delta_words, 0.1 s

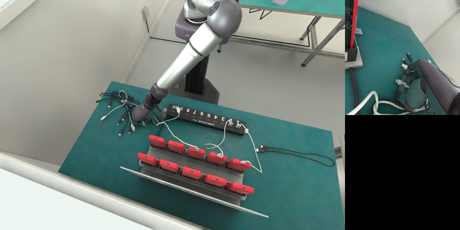R -198 757 338, -6 100 -5, -92 -8 -39, 2, tips 17 34 107, 19 57 108, 7 45 63, -10 42 56, -22 41 51. Base. Camera 754, -5 89 45, 100 6 0

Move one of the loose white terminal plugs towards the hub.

R down 3 open 2t500497500i500502500m500500500r500500500l500500500 B500500500
